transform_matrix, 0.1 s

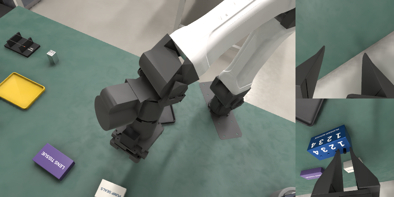R 318 -212 902, 21 21 -95, -70 72 1, 20. L 387 218 967, -5 -4 -100, -1 100 -4, 75. Camera 382 -18 1409, -17 -52 -84, -98 19 8
right matrix: -0.684 -0.699 0.209 0.318 -0.666 0.715 0.212 -0.212 -0.298 0.006 -0.955 0.902; gripper: 0.020
left matrix: -0.999 -0.012 -0.048 0.387 -0.010 0.999 -0.037 0.218 0.049 -0.036 -0.998 0.967; gripper: 0.075

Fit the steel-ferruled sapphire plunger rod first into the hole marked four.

right matrix: -0.693 -0.695 0.189 0.314 -0.664 0.719 0.205 -0.213 -0.279 0.017 -0.960 0.909
